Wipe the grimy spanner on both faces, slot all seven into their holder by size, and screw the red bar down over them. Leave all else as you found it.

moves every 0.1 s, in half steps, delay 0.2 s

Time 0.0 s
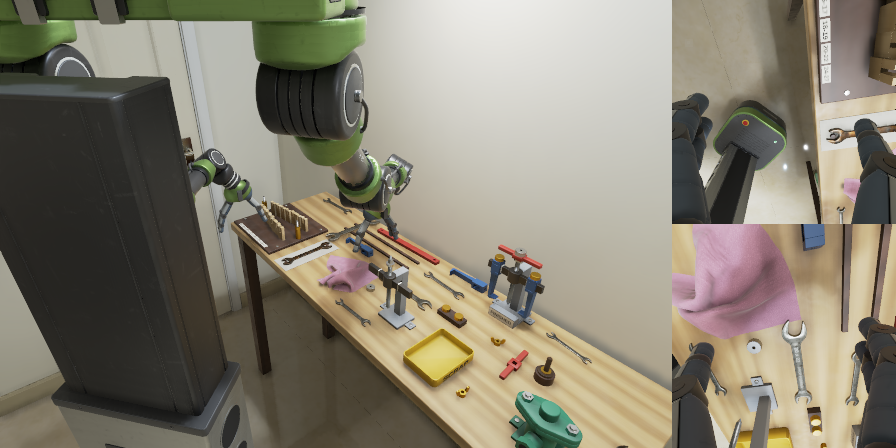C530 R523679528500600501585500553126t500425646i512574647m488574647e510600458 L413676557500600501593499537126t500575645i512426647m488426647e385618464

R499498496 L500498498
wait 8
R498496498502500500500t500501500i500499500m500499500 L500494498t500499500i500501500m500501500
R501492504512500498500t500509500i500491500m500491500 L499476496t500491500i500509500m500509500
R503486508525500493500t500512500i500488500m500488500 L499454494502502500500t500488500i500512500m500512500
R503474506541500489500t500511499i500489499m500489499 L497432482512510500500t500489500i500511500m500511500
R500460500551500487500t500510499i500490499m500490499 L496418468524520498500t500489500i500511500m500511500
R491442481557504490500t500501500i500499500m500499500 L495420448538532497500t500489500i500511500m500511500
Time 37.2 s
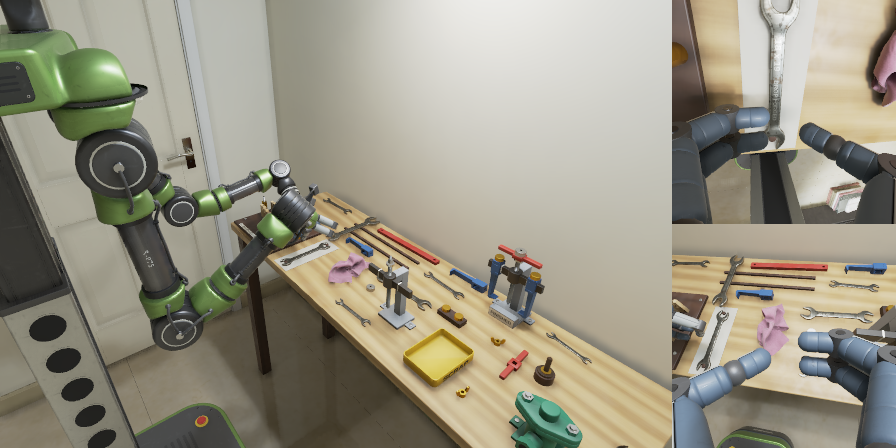C530 R485646495551564558575500434019t500482627i512518629m488518629e406658420 L462692555512598483558479421024t500521629i512480630m488480630e373647531

hold
Rt500499501i500501500 L500500500
L502500500
hold
hold
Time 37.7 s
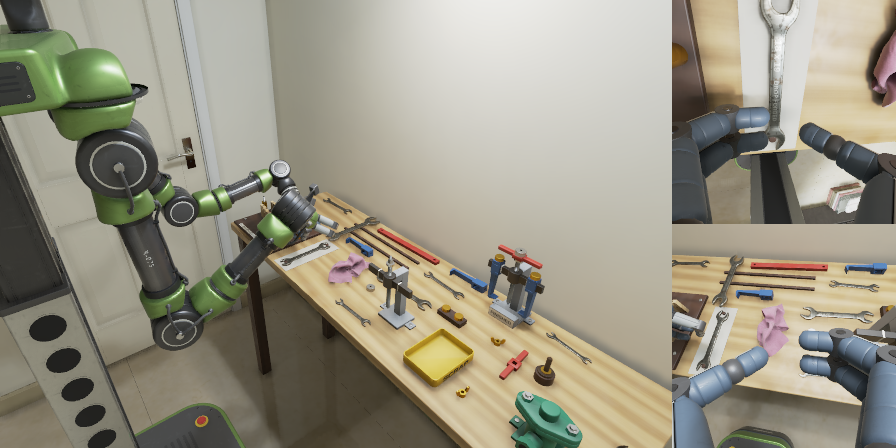C530 R485646495551564558575500434025t500479630i512520630m488520631e406658420 L462693555512598483558479421024t500521629i512480630m488480630e373646531

hold
L495514497
L493530493
L488552490500498500500
L488562490
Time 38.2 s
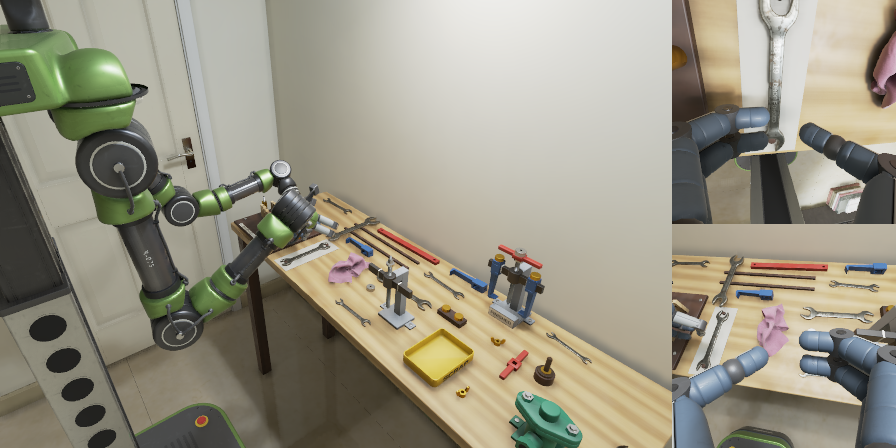C530 R485646495551564558575500434025t500479630i512520630m488520631e406658420 L462694555512598483558479421024t500521629i512480630m488480630e373647530

L488564490
L491556494
L493548495
L496538499
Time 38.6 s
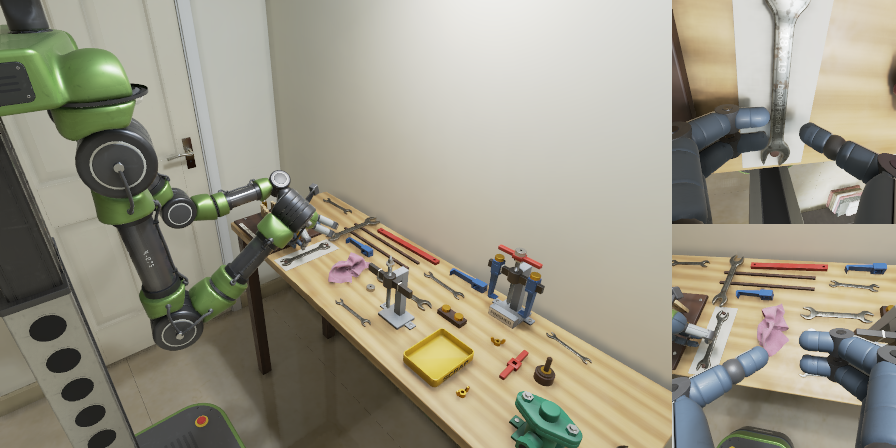C530 R485646495551564558575500434025t500479630i512520630m488520631e406658420 L461704553512598483558479421024t500521629i512480630m488480630e371648529

L498524498
hold
L500508498
Li500498502m500498502
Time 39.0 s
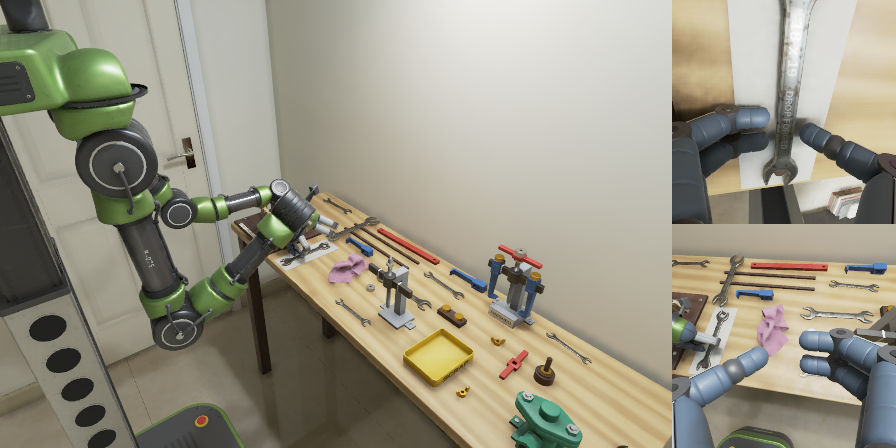C530 R485646495551564558575500434025t500479630i512520630m488520631e406658420 L460709553513598484558479421023t500521629i512481629m488481629e371648529

hold
Li500497503m500497503
L500504498t500495500i500503502m500503502
L500500498
L500500498t500495500i500504501m500504501
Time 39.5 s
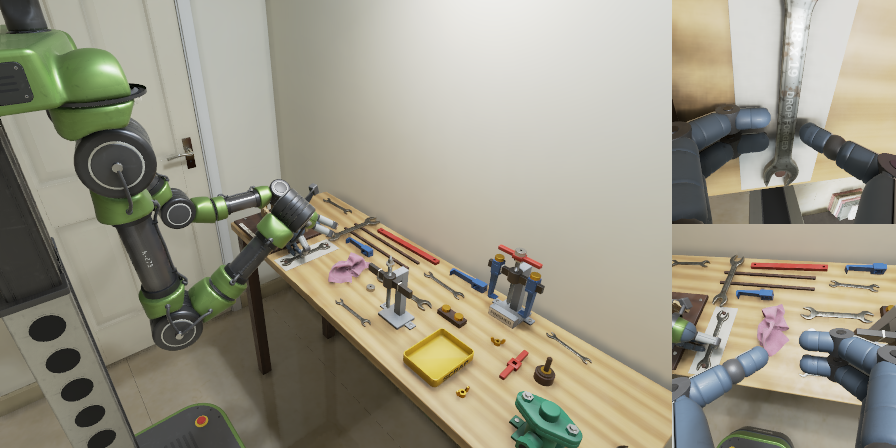C530 R485646495551564558575500434025t500479630i512520630m488520631e406658420 L460709553512598484558480421022t500520629i512481629m488481629e371648529

Lt500495500i500504501m500504501
Lt500495500i500504500m500504500
Lt500495500i500504500m500504500
Lt500495500i500505500m500505500
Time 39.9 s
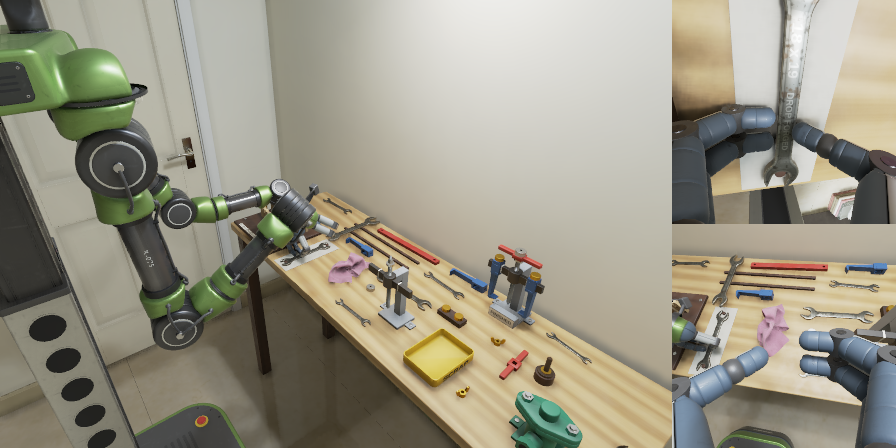C530 R485646495551564558575500434025t500479630i512520630m488520631e406658420 L460709553512598483558479421010t500513629i512486630m488486630e371648529

Lt500495500i500500501m500502500
Lt500495500m500499500
Lt500498498i500503498m500503498
L496502499t500493495i500507496m500507497
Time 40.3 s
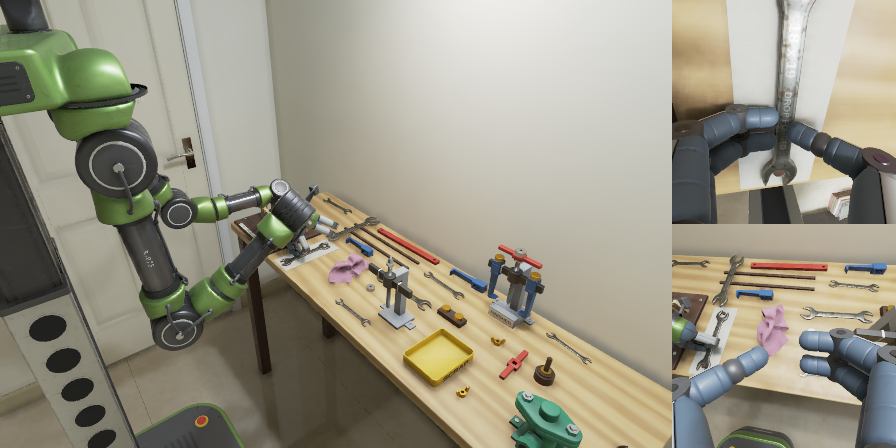C530 R485646495551564558575500434025t500479630i512520630m488520631e406658420 L461709553513598483558479421007t500510630i512486631m488486631e371648529

Lt500489492i500511494m500510495
L496498499t500488491i500511494m500511495
L498496498
L498492498
L498484498t500487491
L498470498
L498452498
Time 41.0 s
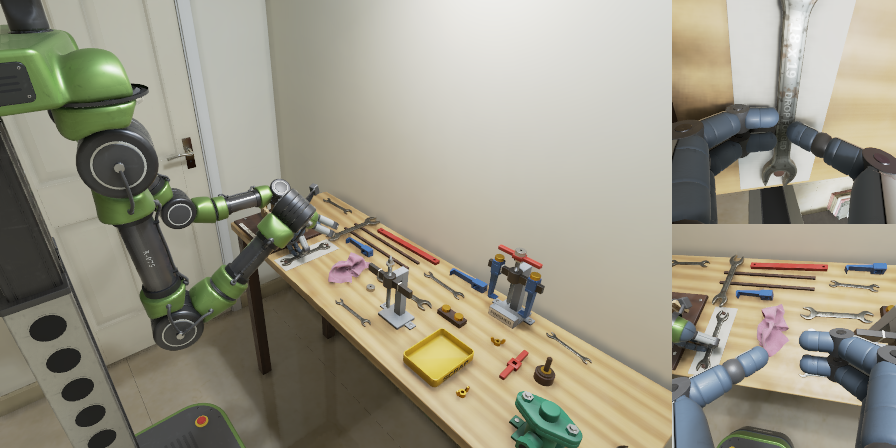C530 R485646495551564558575500434025t500479630i512520630m488520631e406658420 L460708553512598483558479422007t500511630i512487631m488487631e371648529

R497496507503498508500 L498426500498498498500
R498494523507496519500 L498398502495498497500
R496492543515494536500 L497380509482496491500
R495490564520490553500 L497374515466494482500
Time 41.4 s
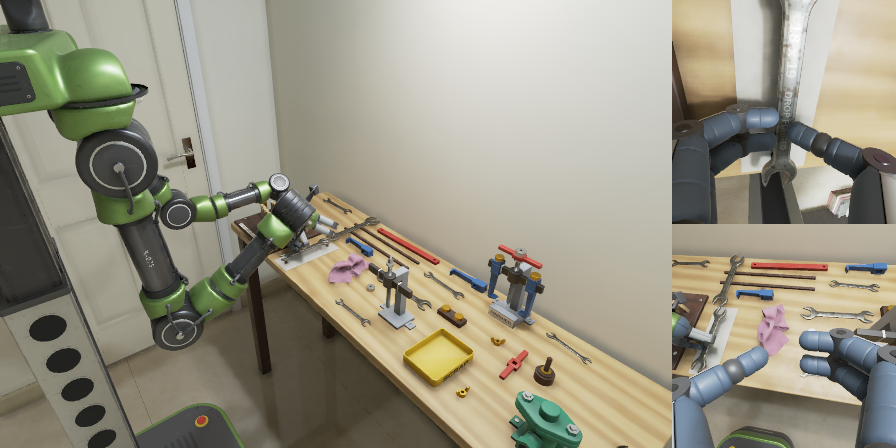C530 R485645496549565559576502435025t500479630i512520630m488520631e407658420 L460700553513598483559478422007t500511630i512487631m488487631e370648529

R494488578526488566500 L494380523451490474500
R493486589530486576500 L493394528442490470500
R490486593530484580500 L491406528438488468500
R490484593531484582500 L493414528435488467500
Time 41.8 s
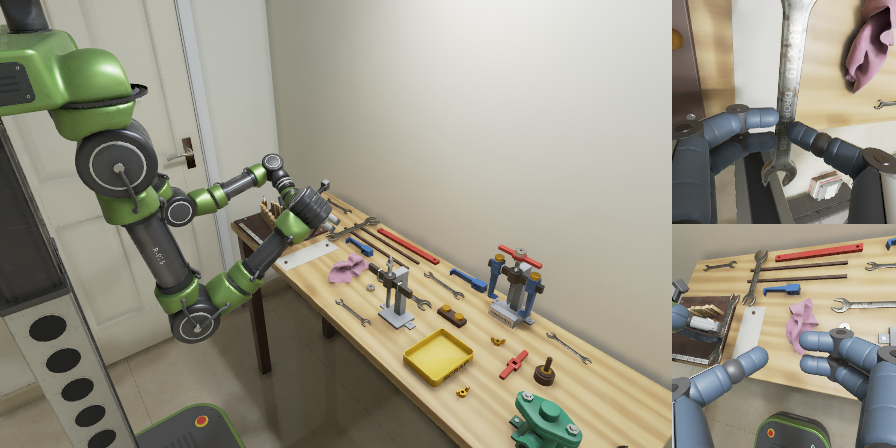C530 R484644509520568571572539442025t500479630i512520630m488520631e419656426 L460677556526588461558453433007t500511630i512487631m488487631e369647534

R490486593533484582500 L492416526435488467500
R492486593533486582500 L494418525435488467500
R492488595532486580500 L494420523437488466500
R490490595532486580500 L494420523437488466500
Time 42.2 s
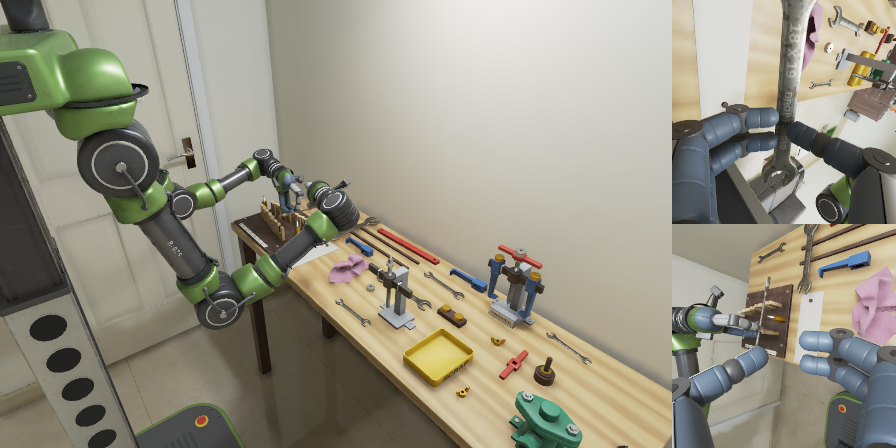C530 R482642524486557581552574457025t500479630i512520630m488520631e429653433 L460664559542565437551426457007t500511630i512487631m488487631e367646540

R489492595532486580500 L494420523437488466500
R489492595531486582500 L494418523435486467500
R488492594530486580500 L494420521437486466500
R489492589530486576500 L495424519439488468500
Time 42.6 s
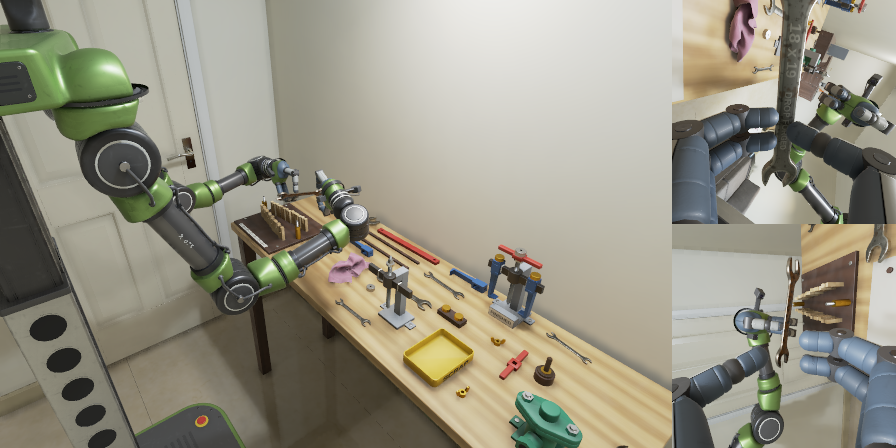C530 R480640541458527587514596477025t500479630i512520630m488520631e435649441 L460650563556529423537407492007t500511630i512487631m488487631e365645542

R490494579526488566500 L497434515446490471500
R491494565520492553500 L498446511455492477500
R492496544515496538500 L497462507469494483500
L496476503
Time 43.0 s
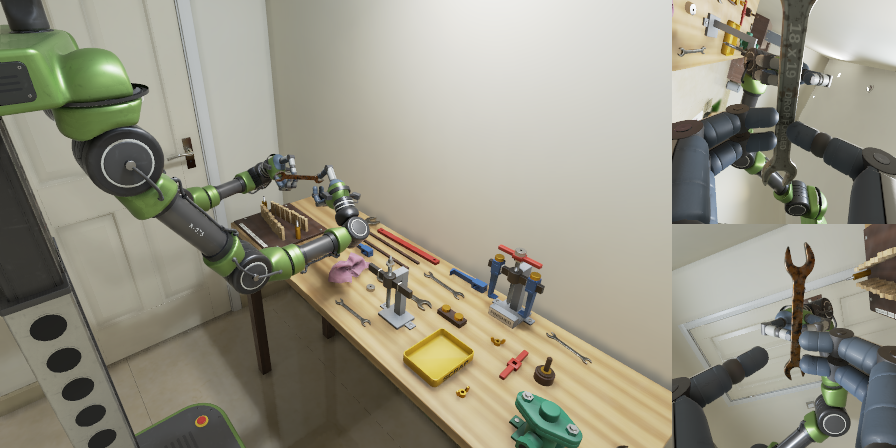C530 R478637557446488584469595494025t500479630i512520630m488520631e440642452 L459636567564488424519406530007t500511630i512487631m488487631e364647539

R497498505503500508500
hold
L499498496
hold
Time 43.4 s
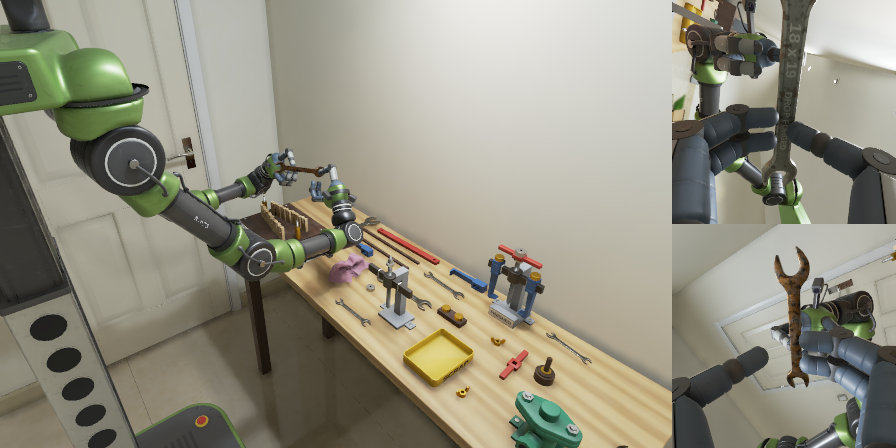C530 R478637560447481583461592497025t500479630i512520630m488520631e440641455 L459633568564480426514408537007t500511630i512487631m488487631e364647538

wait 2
R498496498
R495496497 L499496494
hold
R497498496
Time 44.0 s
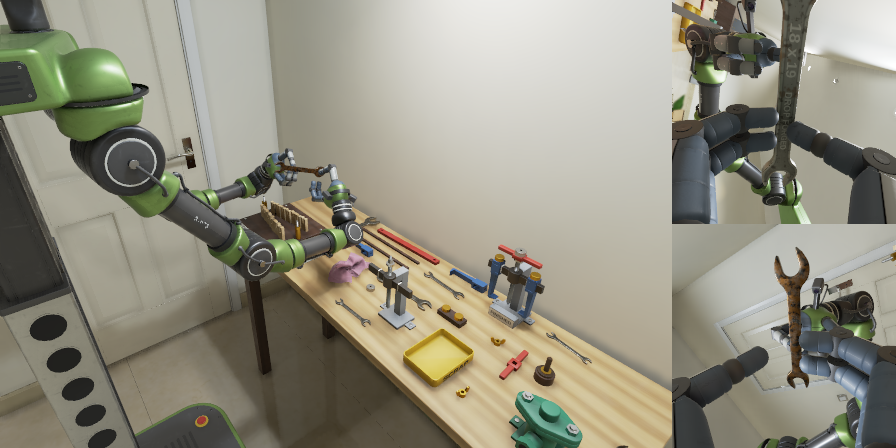C530 R478637560447481583461592497025t500479630i512520630m488520631e440641455 L459633568564480426514408537007t500511630i512487631m488487631e364647538

hold
hold
R484498515
R471498532
R456496550500498502500
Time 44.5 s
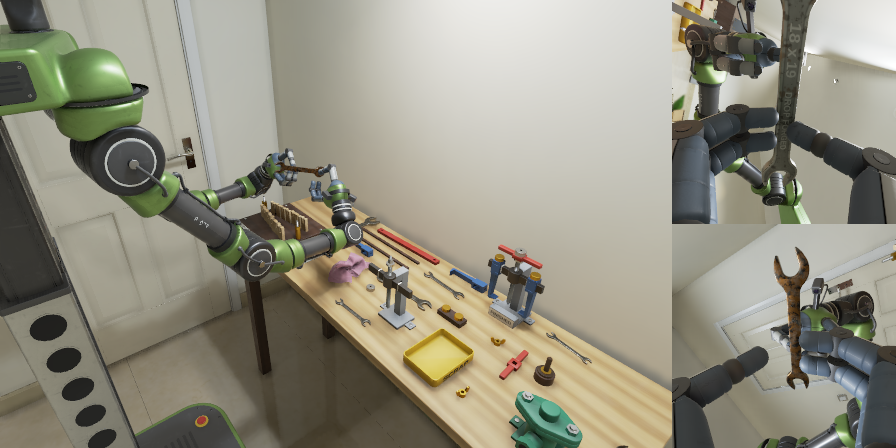C530 R478637561447481583461592497025t500479630i512520630m488520631e440641455 L459633567564480426515408537007t500511630i512487631m488487631e364648538

R451496557
R453496555
R461500545
R476498527
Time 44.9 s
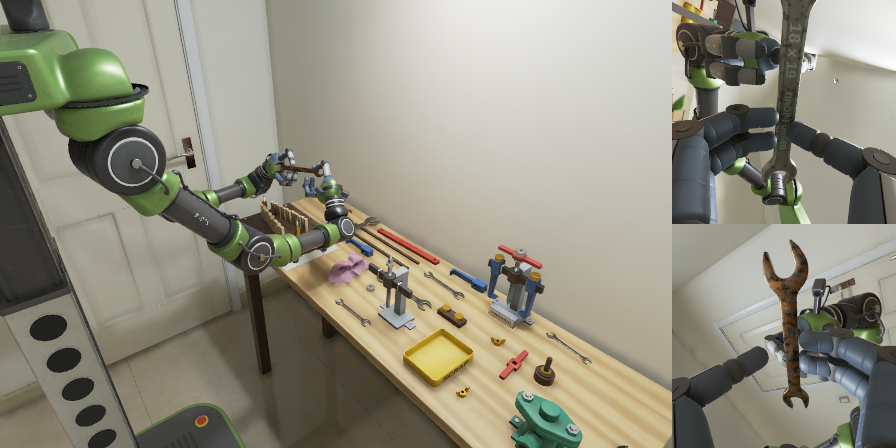C530 R470637570447480582460592496025t500479630i512520630m488520631e439639461 L459633567564480426514408537007t500511630i512487631m488487631e364648538

hold
hold
hold
R497498496t500504500i500496500m500495500
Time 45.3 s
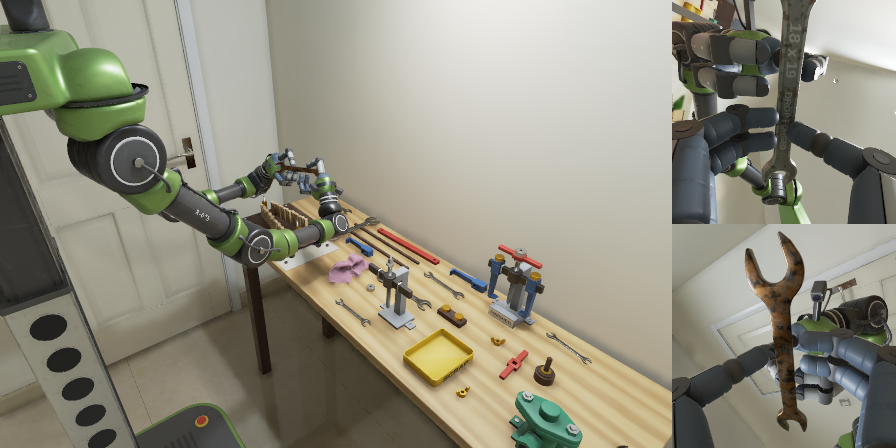C530 R467637574447480582460592497025t500479630i512520630m488520631e438638463 L459633568564480426514408537007t500511630i512487631m488487631e364648538

Rt500505500i500495500 Lt500487490i500510495
R498498498t500505500i500495500m500495500
Rt500505500i500495500m500495500
Rt500505500i500495500m500495500
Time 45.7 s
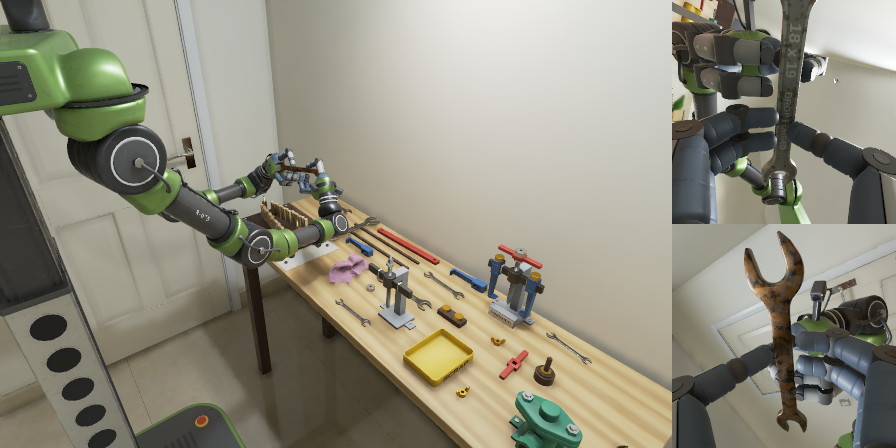C530 R467637574447480582460592496016t500483630i512516630m488516631e438638463 L459633567564480426514408537007t500511629i512487631m488487631e364648538

Rt500505500i500495500m500494500
Rt500505500i500495500m500499499
Rt500505500i500500499
Rt500503498i500498499m500497498
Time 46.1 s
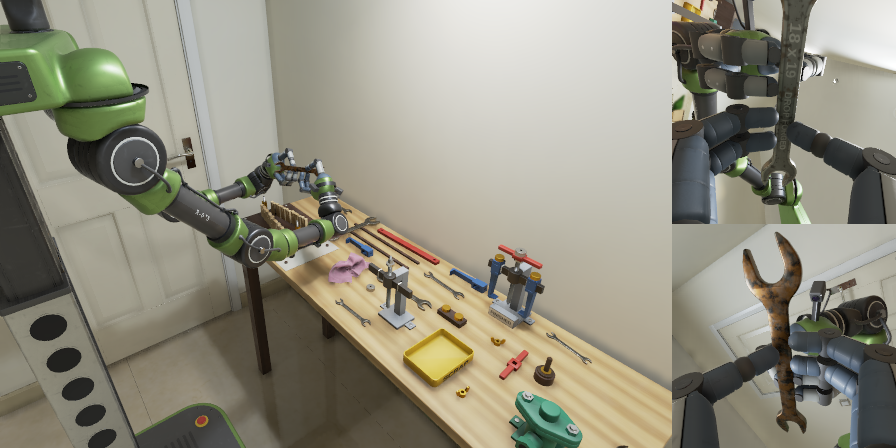C530 R467637574447480582460592496007t500488630i512512631m488512632e438638463 L459633568564480426514408537007t500511629i512487631m488487631e364647538

Rt500507494i500493496m500492496
Rt500511491i500489494m500488494
Rt500512490i500489494m500488494
hold
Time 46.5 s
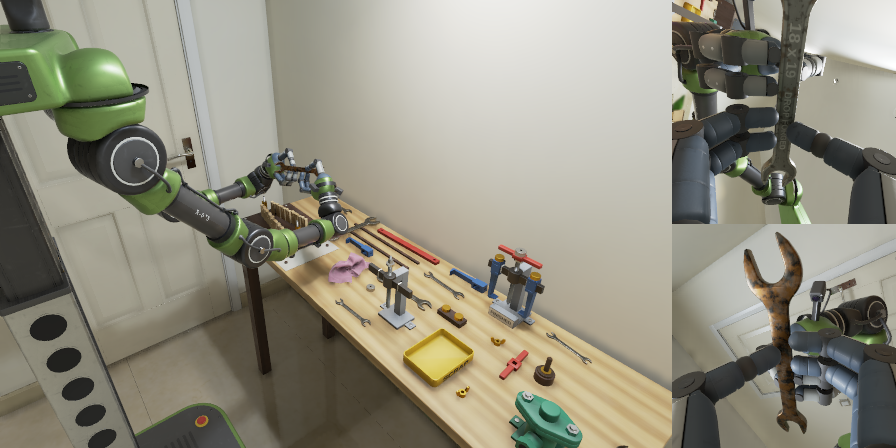C530 R467637574447480582460592496007t500488630i512512631m488512631e438638463 L459633568564480426514408537007t500511629i512487631m488487631e364647538

Rt500513491
Rm500489495
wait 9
R498496498 Lt500493496i500505498m500506497
L496500499t500499500i500501500m500501500
R496496499 Lt500502500i500498500m500498500
Lt500503500i500497500m500497500
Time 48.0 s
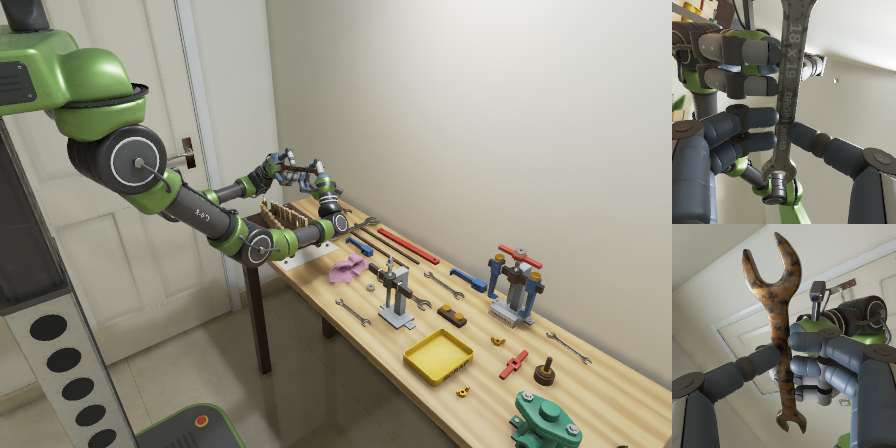C530 R467637574447480582460592496007t500488630i512512631m488512631e438637463 L459633568564480426514408537007t500511629i512487631m488487631e364647538

Lt500504499i500495500m500495500
L498498500t500509500i500492500m500492500
L486496513i500495500m500495500
L473496529504500499500
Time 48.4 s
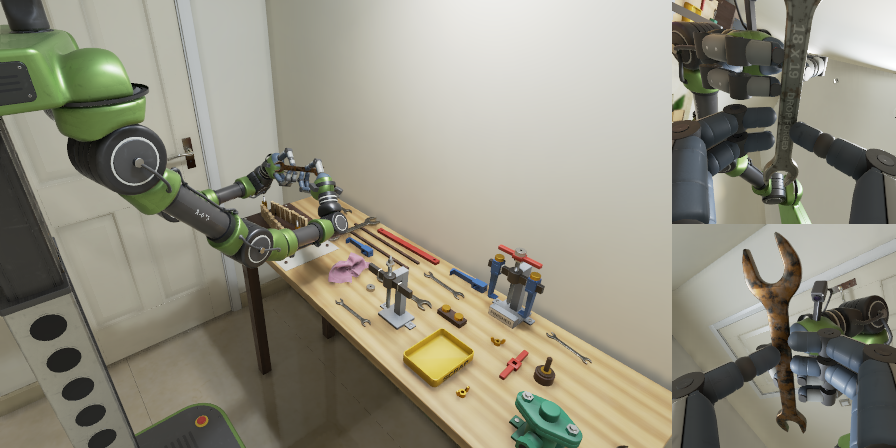C530 R467637574447480582460592497007t500488630i512512631m488512631e438638463 L459633568564480426514408537014t500515629i512484631m488484631e364647538

L456500540518496501500
R499500496500500498500 L447504542537492504500
R501508494492498491500 L450506525558490506500
R502520489485496482500 L458506503572488507500
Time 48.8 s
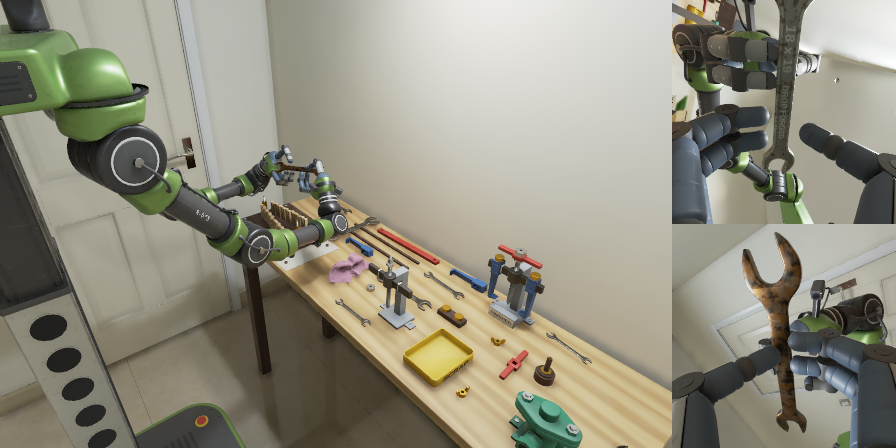C530 R467637574447480582460592496007t500488630i512512631m488512631e438638463 L454634573565485426514406532025t500521629i512480631m488480631e362647541

R503536485473494472500 L467508486581486508500
R504548479465492464500 L471510477585486509500
R508558476458490457500 L473512474585486509500
R508564476455490451500 L473510474585486509500
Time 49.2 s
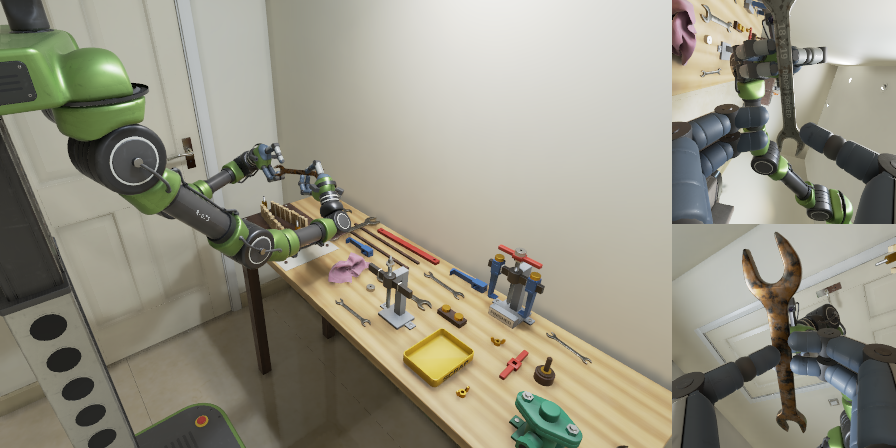C530 R467642573443495582471595486007t500488630i512512631m488512631e439638461 L448636574571517431517402493025t500522629i512480631m488480631e357649540

R508566476454490449500 L473512474585486507500
R506568477452490450500 L473512474583486508500
R506568477452490450500 L473512472583486508500
R506568479452490450500 L473512472583486508500
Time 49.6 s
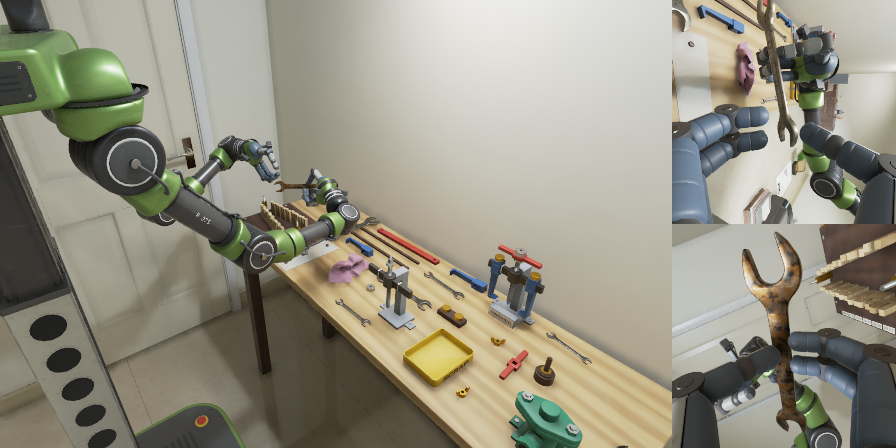C530 R468655569443536574502590457007t500488630i512512631m488512631e441639458 L443640571574553459525422443025t500522629i512480631m488480631e353652534

R506566479452488450500 L473514472585486509500
R504568479452488450500 L475516472583486510500
R504570479452488450500 L475514472581486508500
R502572479452490450500 L477514474574486507500
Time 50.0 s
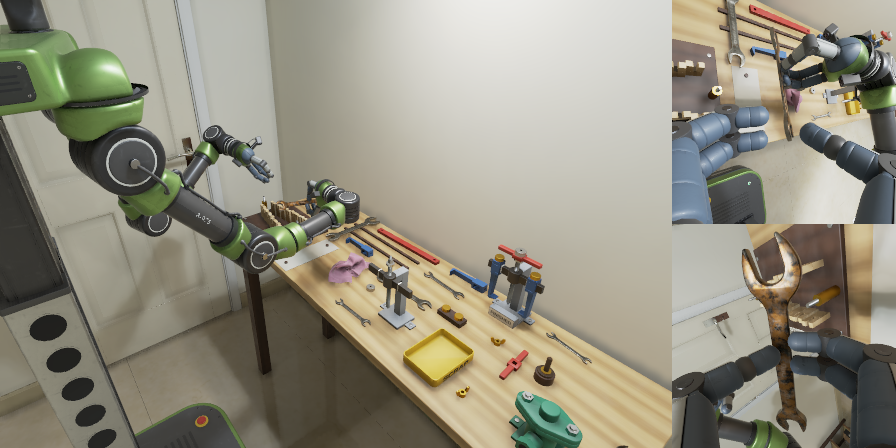C530 R470668565454570555530570435007t500488630i512512631m488512631e441638460 L438643567573568497534459416025t500522629i512480631m488480631e348655523

R503578481452490450500 L480510479562490505500
R503586481452490450500 L483508485548492506500
R501598486462490458500 L488504490529496503500
R500604490472494470500
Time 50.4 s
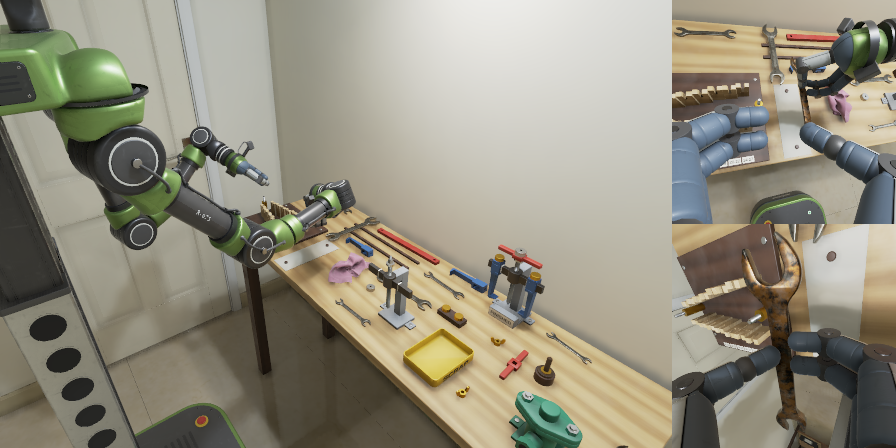C530 R471681562473590533548543424007t500488630i512512631m488512631e439636464 L435645565571566525540492409025t500522629i512480631m488480631e341658512

R501594492485496484500
R499574494 L500500498
R499544496
hold
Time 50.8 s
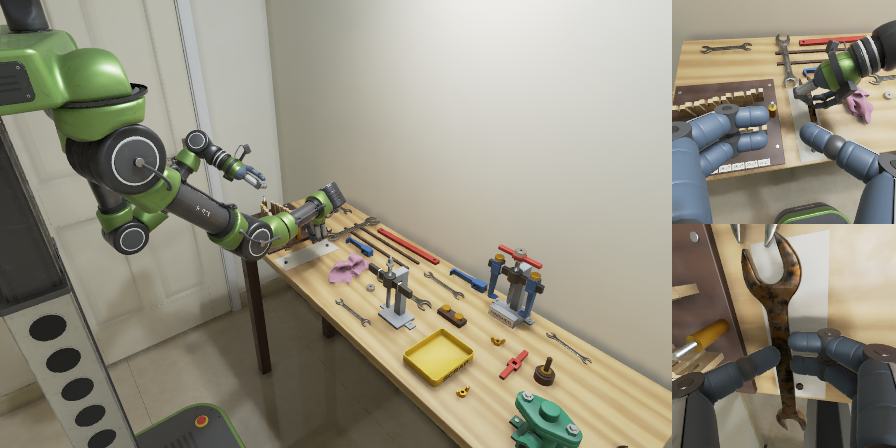C530 R471698560487598517557522420007t500488630i512512631m488512631e438635467 L434645564570564532542500409025t500522629i512480631m488480631e339658510

hold
hold
hold
hold
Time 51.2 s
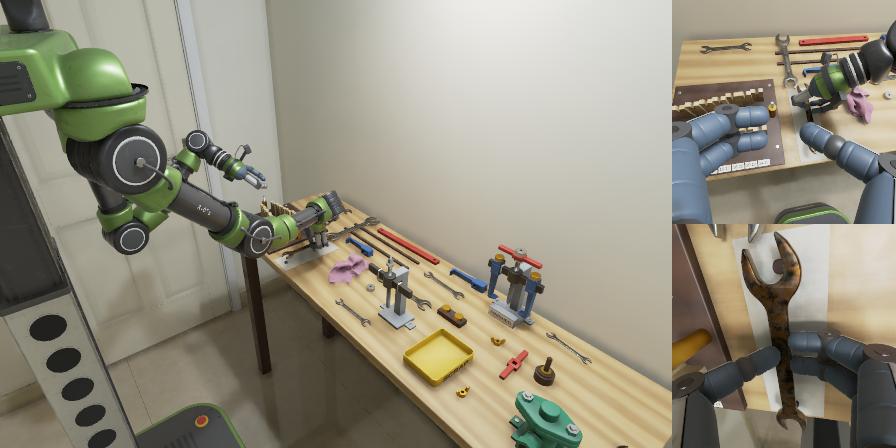C530 R471702560487598517557521421007t500488630i512512631m488512631e438634468 L434645564570564532542500409025t500522629i512480631m488480631e339658510

hold
R501514496500502498500 L500498498
R501532494500504498500
R499542494t500513490m500490496
R499536496
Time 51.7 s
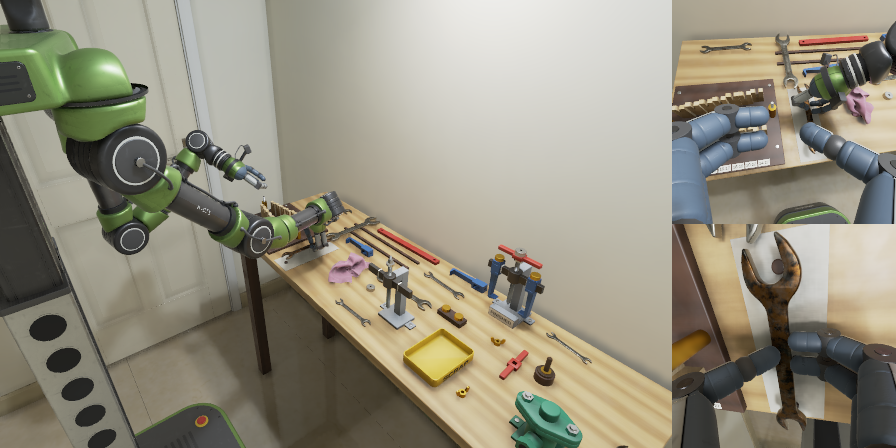C530 R472705560488598517556521420007t500488630i512512631m488512631e438634468 L434645564570564532542500409025t500522629i512480631m488480631e339658510

R500522498
hold
hold
hold
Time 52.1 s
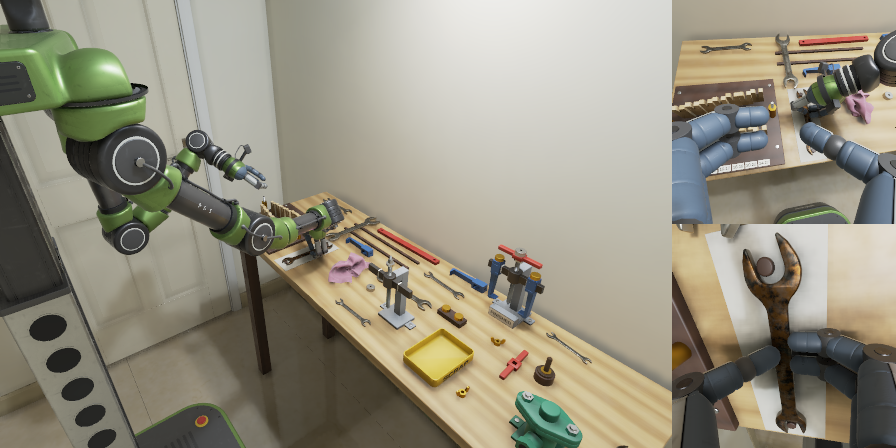C530 R472709560488598517556521419007t500488629i512512630m488512631e439633469 L434645564570564532542500409025t500522629i512480631m488480631e339658510

Rt500511493i500492496m500493497
Rt500504498i500497499m500497499
R497500496t500499500i500501500m500501500
Rt500498500i500502500m500502500
Rt500496500i500504500m500504500
R500496498t500495500i500505500m500505500
R500478498t500491500i500507500m500510500
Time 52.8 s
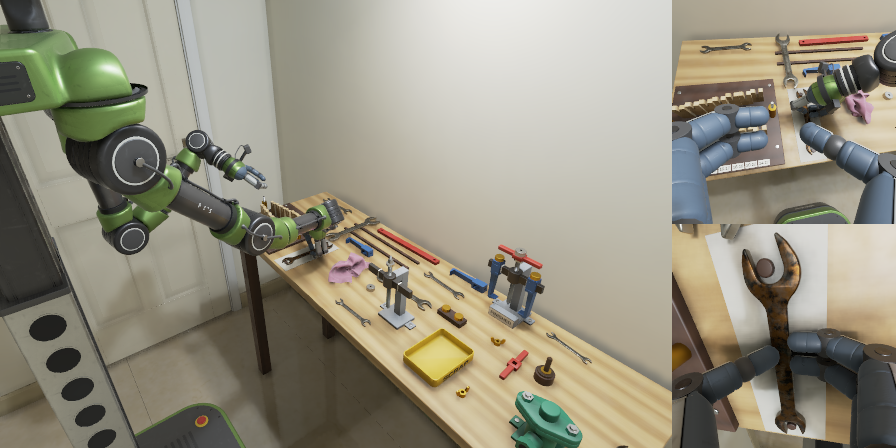C530 R472709560489598517556521419008t500487629i512512630m488512631e439633469 L434645564570564532542500409025t500522629i512480631m488480631e339658510

R500456498t500494500m500510500
R500426498m500505500
R497406496m500501500
R497392496m500499500
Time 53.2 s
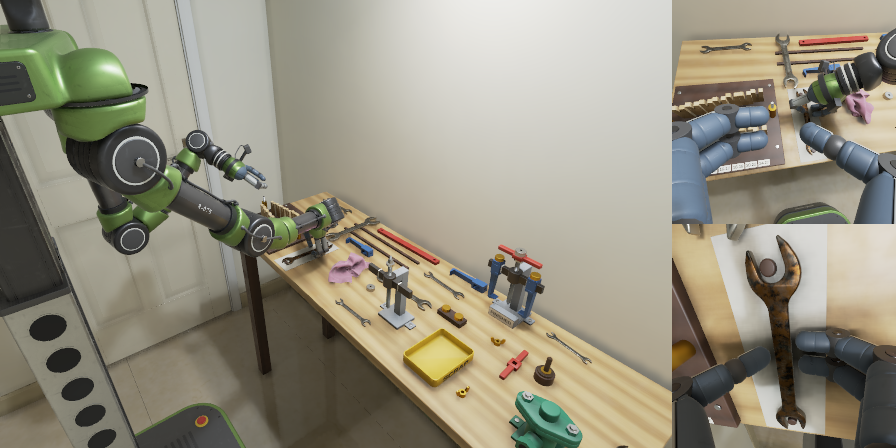C530 R472705560489598517556520419024t500479629i512519630m488522631e438635467 L434645564570564532542500409025t500522629i512480631m488480631e339658510

R497392496
R498408498m500499500
R500428498
R500456498
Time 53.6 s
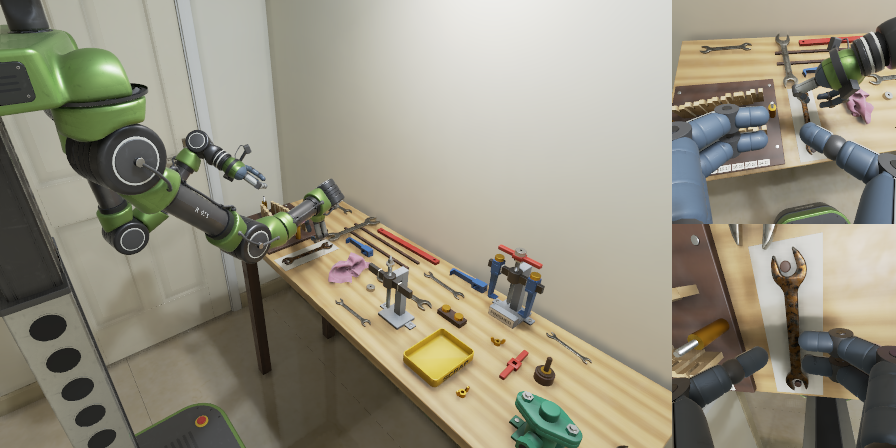C530 R472688560489598517556521419025t500478630i512520630m488521631e436636466 L434645564570564532542500409025t500522629i512480631m488480631e339658510

hold
hold
hold
hold
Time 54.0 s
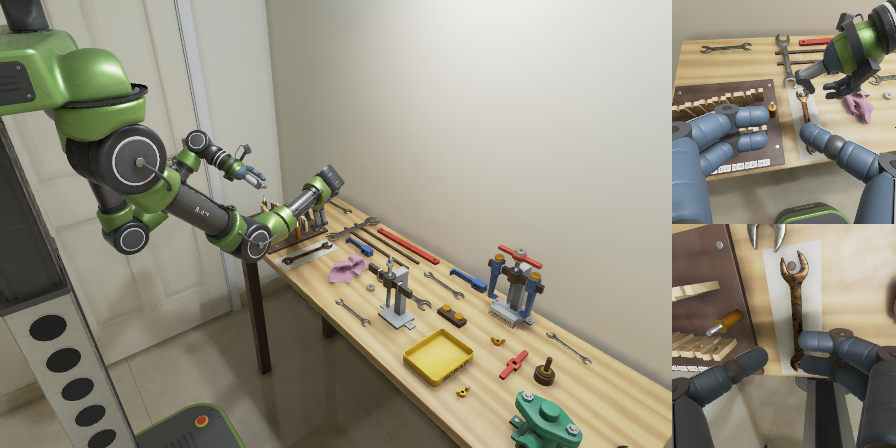C530 R472681560489598517556520419025t500478630i512520630m488521631e437636466 L434645564570564532542500409025t500522629i512480631m488480631e339658510

Rt500498502i500502502m500502502
Rt500486511i500514511m500513511
Rt500467517i500533517m500532517
Rt500456513i500541513m500541513
Rt500463505i500535505m500535505
hold
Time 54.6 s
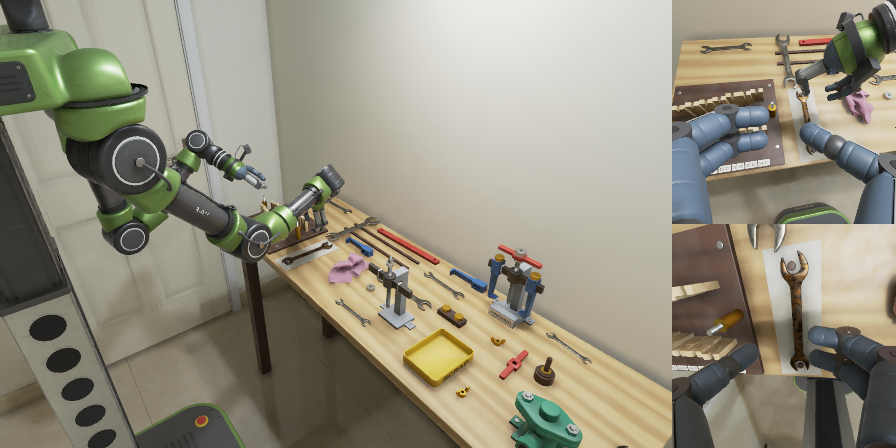C530 R472681560489598517556520419086t500447646i512550647m488550648e437636466 L434645564570564532542500409025t500522629i512480631m488480631e339658510

Rt500491498i500512498m500512498
hold
hold
Rt500499500i500502500 Lt500502503i500498502m500498502
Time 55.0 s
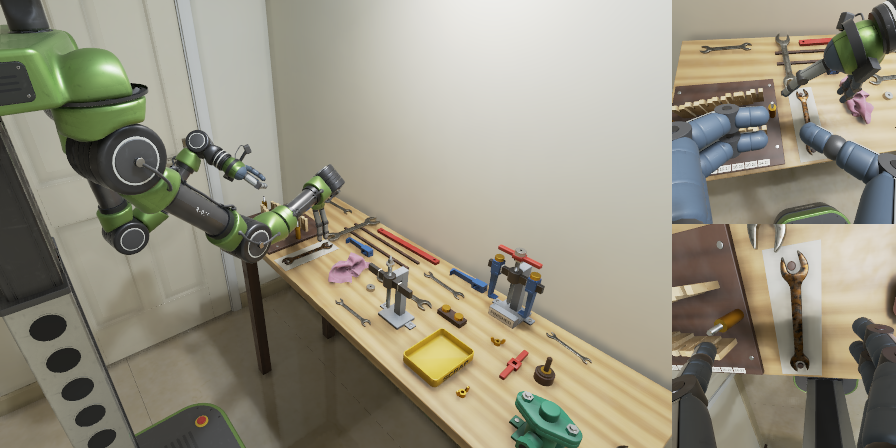C530 R472681560489598517556520419126t500426645i512572647m488572647e437636466 L434645564570564532542500409025t500522629i512480631m488480631e339658510

Lt500514511i500487510m500487510
Lt500533517i500467516m500467516
Lt500544513i500459513m500459513
Lt500537504i500465505m500465505
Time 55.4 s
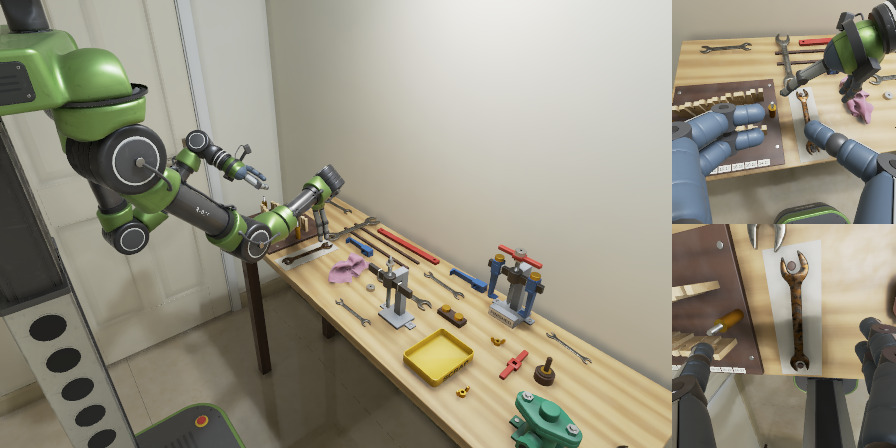C530 R472681560489598517556520419126t500425645i512574646m488574647e437636466 L434645564570564532542500409070t500545645i512457645m488457646e339658510

Lt500521499
Lt500509498i500488498m500488498
Li500493499
hold
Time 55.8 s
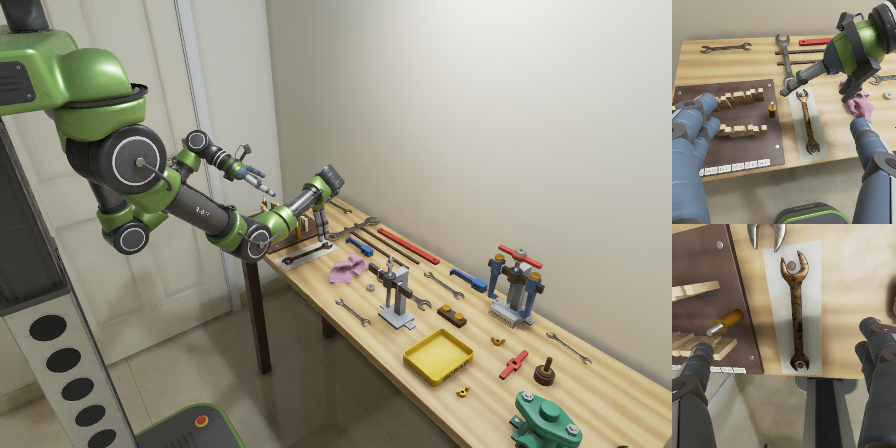C530 R472681560489598517556520419126t500425645i512574646m488574646e437636466 L434645564570564532542500409126t500574646i512429647m488429647e339658510

R504498489503500493500t500509500i500491500m500491500 Lt500491500i500510500m500509500
R516498473509502482500t500512500i500488500m500488500 Lt500488500i500512500m500512500
R529500448518504464500t500511500i500489500m500489500 Lt500488500i500511500m500512500
R543502421525504447500t500511500i500489500m500489500 Lt500489500i500510500m500511500
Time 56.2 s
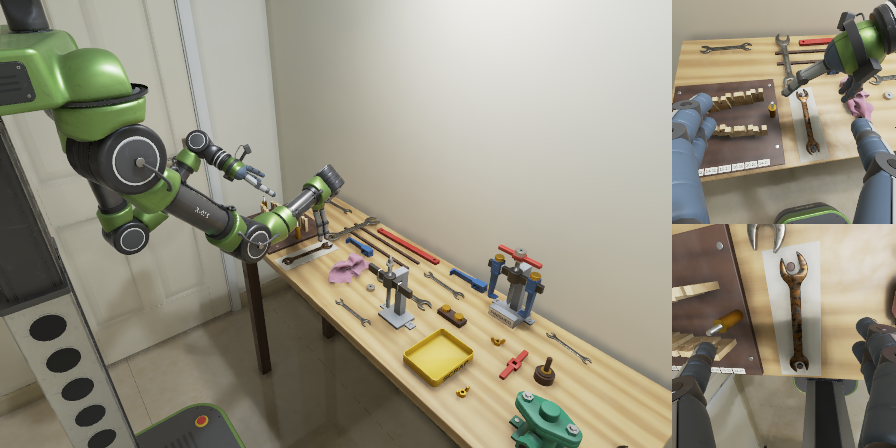C530 R473681558492598519556520420116t500433646i512566647m488565647e436638464 L434645564570564532542500409114t500566646i512435647m488435647e339658510

R554504403531506432500t500511500i500489500m500489500 Lt500488500i500511500m500511500
R560504392533506425500t500511500i500489500m500489500 Lt500489500i500511500m500511500
R564504389535506423500t500511500i500489500m500489500 Lt500489500i500511500m500511500
R562504393535506423500t500502500i500501500m500500499 Lt500489500i500511500m500511500
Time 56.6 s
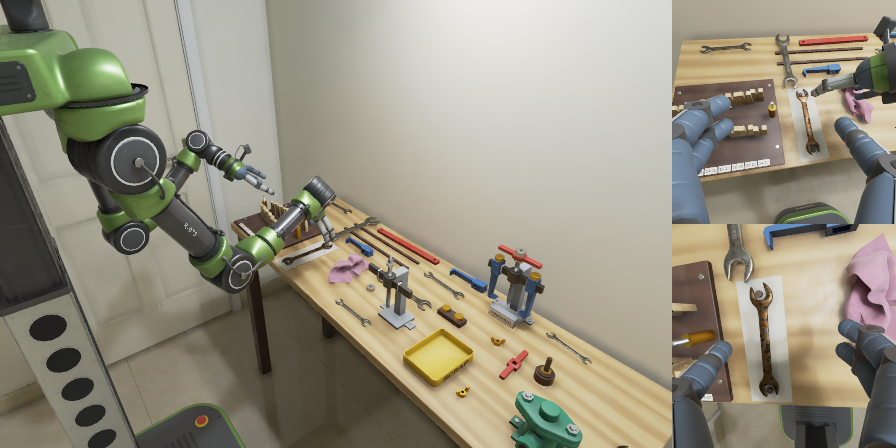C530 R483681542532588536560511421086t500448646i512551647m488551647e424651446 L434645564570564532542500409084t500551646i512449647m488450647e339658510

R554504405531506432500t500505500i500496500m500496500 Lt500489500i500511500m500512500
R545504423525506445500t500502500m500497500 Lt500488500i500511500m500512500
R531502448515504461500t500504499m500495500 Lt500488500i500512500m500512500
R517500471508502478500t500504500i500496500m500496500 Lt500488500i500512500m500512500
